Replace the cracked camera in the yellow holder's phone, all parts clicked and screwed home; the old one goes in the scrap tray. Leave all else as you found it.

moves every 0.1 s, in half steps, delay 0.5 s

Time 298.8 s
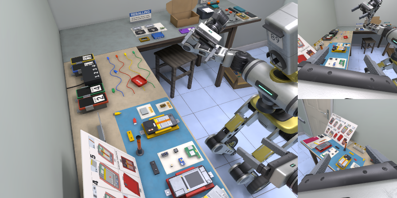C545 R540618431439533428422457546110e553653515 L573639335452521585587526542110e647679305

hold
R500496500 L500496500
R500490500e500490500 L500490500e500490500
R500480500e502478501 L500480500e500478500
R500470500e501468503 L500470500e502468501
R500462500e500460500 L500462500e502460501
R500454500e500454500 L500454500e500454500
R500446500e498450495 L500446500e496450498
R500450500e497454494 L500450500e496456500
R500456500e497458496 L500456500e497458501
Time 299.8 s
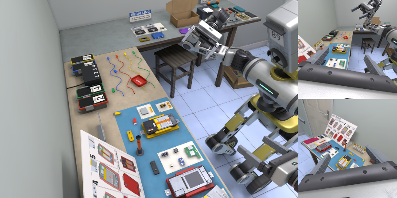C545 R540614431439533428422457546110e553650515 L573636335452521585587526542110e647677305

R500458500e500458500 L500458500e500458500
R500458500e500458500 L500458500e500458500
R500458500e500458500 L500458500e500458500
R500458500e500456500 L500458500e500458500
R500458500e502456501 L500456500e500456500
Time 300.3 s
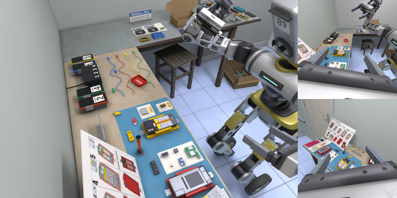C545 R540601431439533428422457546110e552638514 L573623335452521585587526542110e646664305

R500456500e502456501 L500456500e500456500
R500456500e500458500 L500458500e500458500
R500462500e502460501 L500462500e503460499
R500462500e500462500 L500462500e502462501
R500458500e500460500 L500458500e500460500
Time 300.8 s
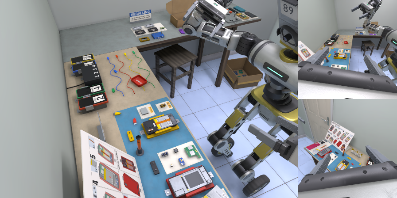C545 R540589431439533428422457546110e552626514 L573611335452521585587526542110e646653305

R500462500e500462500 L500464500e500462500
R500464500e501464503 L500464500e502464501
R500462500e501460503 L500462500e500460500
R500458500e500458500 L500458500e500458500
R500460500e500460500 L500460500e500460500
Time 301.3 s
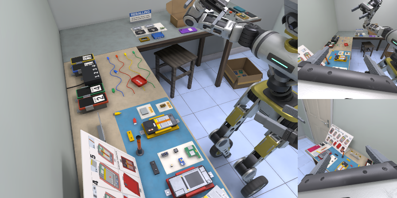C545 R540578431439533428422457546110e552614514 L573599335452521585587526542110e646641305

R500468500e503466504 L500468500e503464499
R500478500e503474508 L500478500e506472501
R500488500e502486505 L500488500
hold
R500500500
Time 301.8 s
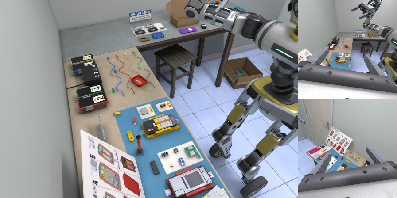C545 R540566431439533428422457546110e552603514 L573588335452521585587526542110e646630305

hold
hold
B501500499
B507500495
B519500488
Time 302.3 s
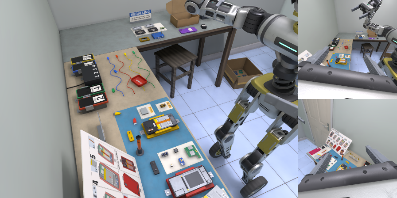C545 R540563431439533428422457546110e553598515 L573584335452521585587526542110e647624305

B533499480
B545499472
B554499466
R497500501 L497500501 B559498463
B561498462
B559498463
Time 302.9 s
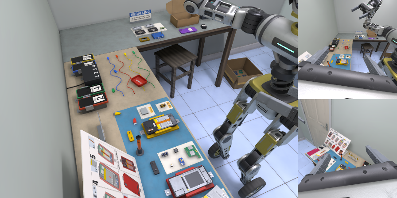C545 R536562432437533429424457548110e551597515 L566584335454521586588526540110e641624304

B553498466
B545498471
B534499478
B522500486
R505498498 L505498498
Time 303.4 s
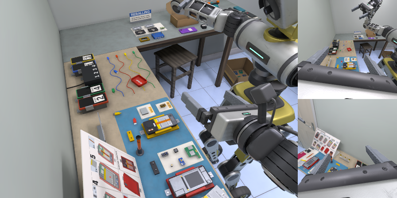C545 R508563435428533438430457558110e535597516 L524584335466521592592526528110e598624295

hold
hold
hold
hold
hold
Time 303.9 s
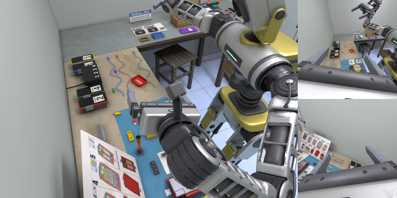C545 R490563440424533445436457564110e523598518 L498584339475521594595526520110e564624292

hold
R497514501501500498460 L497512505495498497460
R495532502501500494460 L493528510490496493460
R491558504504502488460 L487548516481492488460
R489580508506502485460 L484564523474488484464
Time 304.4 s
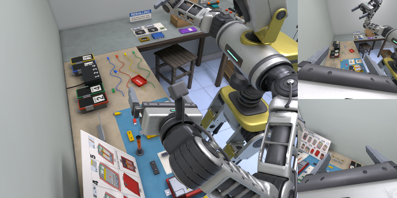C545 R491563440424533445436457563110e524597518 L499584339474521594594526520110e564624292

R486596509505502482500 L483570525473488482500
R486600509505500482500 L483572525473488482500
R485602508505500482500 L483572525471488483500
R486602509506502480500 L483572525471486483500
R486602509506502480500 L483570525471486483500
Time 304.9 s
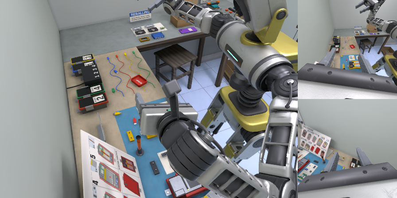C545 R490572440425539446434460563040e525601520 L497592341472533590595522522055e565624292

R487602507506502480500 L484570523472488481500
R489602508506502480500 L484570521473488482500
R489602508506502480500 L484570521473488483500
R489600508505500482500 L486570522471488483500
R488600510505500482500 L485568524472486481500
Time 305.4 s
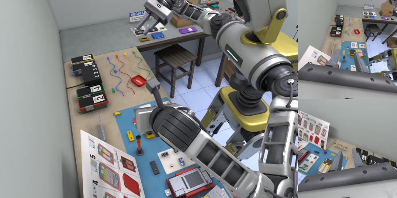C545 R486600443433554449428469562030e537609529 L493612349470560574595512529044e564623292

R491600509506502480500 L486568522472486481500
R492602507506502480500 L486568522471488483500
R492600507506502480500 L486568522473488483500
R491600509506502480500e490522493 L486566522473488482500
R492600507505502482500 L487566520472488481500
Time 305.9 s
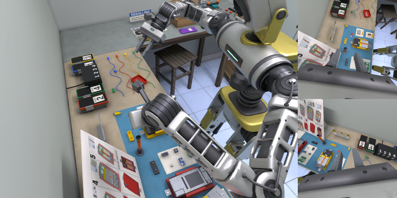C545 R482628445443567452424480562030e545611533 L488632355475582551592505538044e558623296

R494598508505502482500 L487566520471488483500
R494594508505502482500 L487562520473488483500
R495586506506500485500 L489556521476488485500
R497564505504500488500 L491544518481492488500
R498540504502502492500 L494530512487494491500
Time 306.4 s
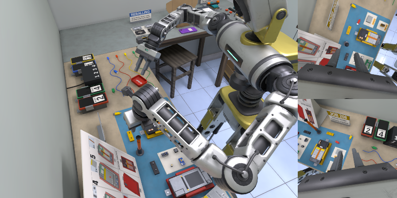C545 R480656447456579457422491562030e543617531 L485650361486596525588500548044e547623305

R499518502 L497514505
hold
R500498500
hold
L500500500
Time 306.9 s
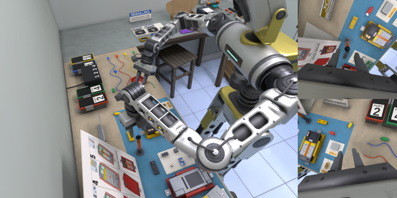C545 R479679449468586461422500563030e540626528 L481665366499600502583500556044e536624318

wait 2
L501510498
L502522496502500501500
L502538496504500502500
L503552499505500503500
L502558501
